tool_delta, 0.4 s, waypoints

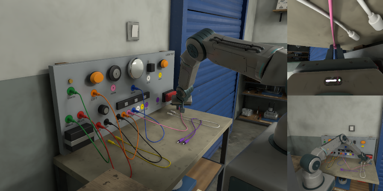R 218 436 1206, 2 71 71, -100 0 3, 11. Base. Camera 453, 0 29 96, 100 0 0

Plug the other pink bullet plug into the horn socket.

R455503365488500488489 B500500500
